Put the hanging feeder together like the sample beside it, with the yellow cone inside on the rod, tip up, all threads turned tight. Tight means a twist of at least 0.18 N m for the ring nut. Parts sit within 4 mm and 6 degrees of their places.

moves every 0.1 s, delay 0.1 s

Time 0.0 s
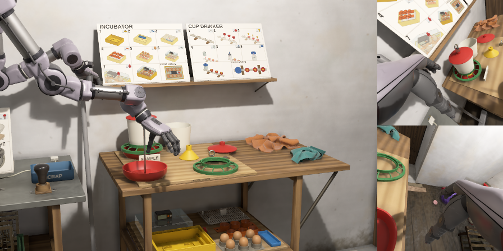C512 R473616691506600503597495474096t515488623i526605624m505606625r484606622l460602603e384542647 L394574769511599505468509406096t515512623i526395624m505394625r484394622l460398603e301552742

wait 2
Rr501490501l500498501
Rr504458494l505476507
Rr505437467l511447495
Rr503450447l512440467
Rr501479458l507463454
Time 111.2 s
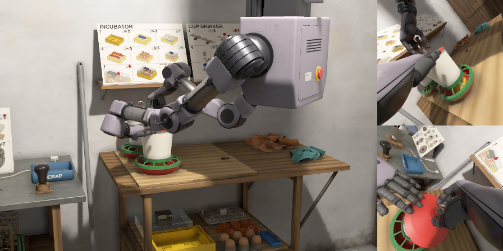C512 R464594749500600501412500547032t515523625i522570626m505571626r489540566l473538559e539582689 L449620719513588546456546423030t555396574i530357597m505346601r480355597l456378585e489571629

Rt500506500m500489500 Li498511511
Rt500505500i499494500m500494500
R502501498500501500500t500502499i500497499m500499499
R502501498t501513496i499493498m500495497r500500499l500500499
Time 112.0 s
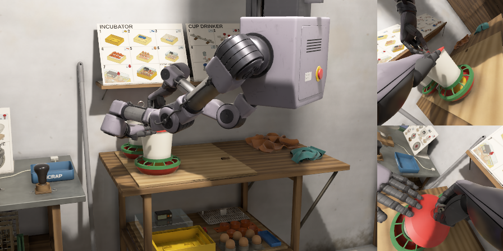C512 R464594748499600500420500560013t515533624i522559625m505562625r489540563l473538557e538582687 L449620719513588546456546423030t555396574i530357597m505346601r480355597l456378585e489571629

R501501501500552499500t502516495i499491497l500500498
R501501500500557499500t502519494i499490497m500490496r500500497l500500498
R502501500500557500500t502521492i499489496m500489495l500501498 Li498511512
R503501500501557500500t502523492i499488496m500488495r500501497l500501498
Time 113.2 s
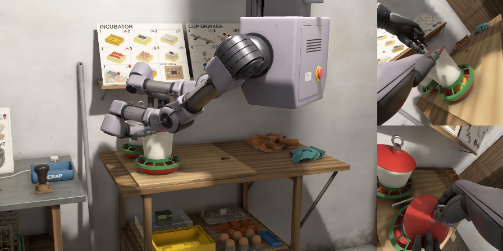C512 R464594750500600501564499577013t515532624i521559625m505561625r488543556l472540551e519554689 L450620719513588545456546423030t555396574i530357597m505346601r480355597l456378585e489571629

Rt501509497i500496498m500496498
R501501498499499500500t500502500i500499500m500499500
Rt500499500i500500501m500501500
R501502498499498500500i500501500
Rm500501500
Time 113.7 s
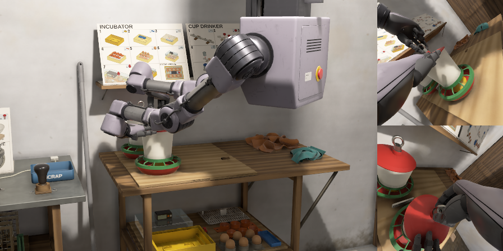C512 R464594750500600500564500577016t515531625i522560626m505563626r488543556l472540551e519554689 L450620719513588545456546423030t555396574i530357597m505346601r480355597l456378585e489571629

R502502498500498500500t500499500i500501500m500501500
R501502498500494500500t500496500i500504500m500504500
R501502497500483500500t500492500i501509500m500507500r500498504l500499503
R500502497500470500500t500491500i501511500m500509500r500499505l501498505
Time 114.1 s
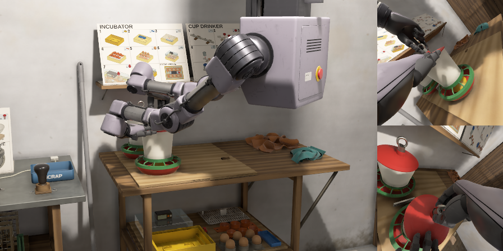C512 R464594750500600500558500582021t515528625i522563626m505565625r488543556l472540551e519556689 L450620719513588545456546423030t555396574i530357597m505346601r480355597l456378585e489571629

R501502496500458500500t500494500m500506500r500500506l501498506
R501502497500451500500t500498500r500499506l500499505
R502502497500447500500
R502501497500447499500r500499503
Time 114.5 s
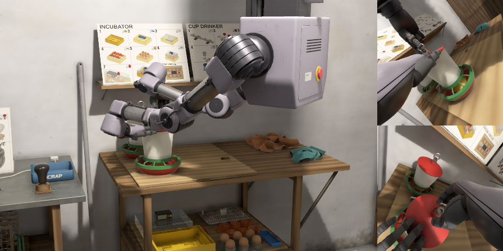C512 R463594749500600500498500600037t515521625i523573626m505573625r489541564l473538558e527571682 L450620719513588545456546423030t555396574i530357597m505346601r480355597l456378585e489571629

R502501497500446500500l500500501
R502502497500447500500
R503502497500447500500
R502501497499447500500
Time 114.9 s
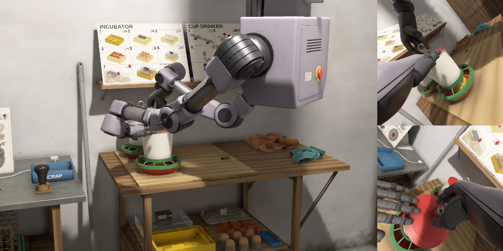C512 R464594749500600501427500568037t515521625i523573626m505573625r489541565l473538559e536581683 L450620719513588545456546423030t555396574i530357597m505346601r480355597l456378585e489571629

R502501497499447500500
R502501497499447500500
R503501498499446500500
R504501499498451500500
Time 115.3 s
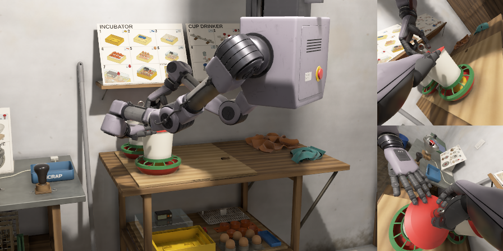C512 R464594748500600502400500496037t515521625i523573626m505573625r489541565l473538559e541580698 L450620719513588546456546423030t555396574i530357597m505346601r480355597l456378585e489571629

R503501499498460500500
R503501499498472500500 Li498510511
R503501498499486499500
R502501498499496499500
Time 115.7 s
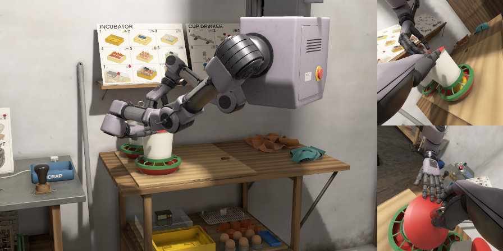C512 R465594748499600501415500447037t515521625i523573626m505573625r489541565l473538559e540571710 L450620719513588546456546423030t555396574i530356597m505346601r480355597l456378585e489571629

Li498509510
Li498510510
Rt500504500i500496500m500497500
Rt500506500i499494500m500495500 Li498511511
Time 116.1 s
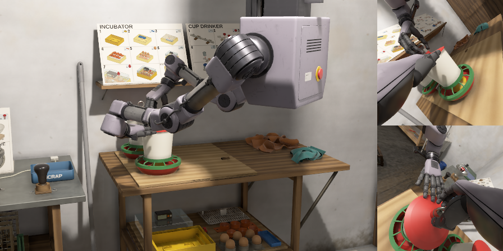C512 R465594748500600500416500446035t515522625i523572626m505572625r489541565l473538559e539569711 L450620719513588545456546423030t555396574i530356597m505346601r480355597l456378585e489571629

R502502498500501500500i499494500m500495500 Li498510510
Rt500505500i499494500m500495500 Li498509510
R503501498t500505500i499494500m500495500
R502501498500501500500t500505500i499493500m500495500
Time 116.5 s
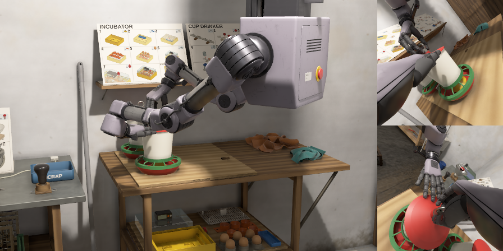C512 R465594748500600501416500446023t515528625i522565626m505566626r489541565l473538559e539570711 L450620719513588545456546423030t555396574i530356597m505345600r480355597l456378585e489571629

Rt500500499i499493500m500494500 Li498510510
Rt500499500i499494500m500494500 Li498511511
Rt500504499i500497499m500498499 Li498510509
R502502498499501499500t502520494i499492496m500494496r500500499l500500498
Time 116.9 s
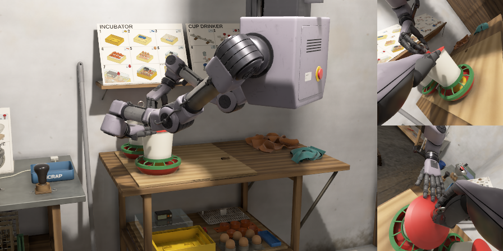C512 R465594748500600501415500447016t515528625i521557626m505561626r489541565l473538559e540570711 L450620719513588545456546423030t555396574i530356597m505346601r480355597l456378585e489571629

R502502499500503499500t504533487i499487493m500488493r500500497
R502501498500506500500t505535484i499484493m500484492l500500497 Li498511510
R501500498500510501500t503526490i499488495m500488494r500500497
R500500498500515500500t503524491i499489496m500488495r500500497l500500498 Li498512510
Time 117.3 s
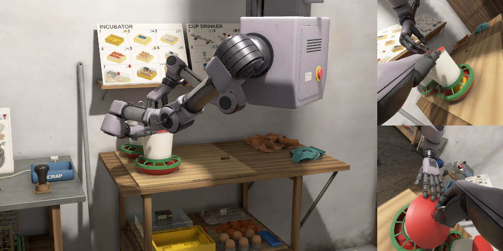C512 R465594748500600500412500453011t515533624i521556625m505561625r489541563l473538557e540571710 L450620719513588545456546423030t555396574i530357596m505346600r480355597l456378585e489571629

R500501498500518500500l500500498 Li498512511
R501501499500519500500t503526490i499488495m500487494r500500497l500500498 Li498512511
R501501499500519500500l500501498 Li498511510
R500501498500520500500t503524491m500487494r500501497l500501498 Li498511511
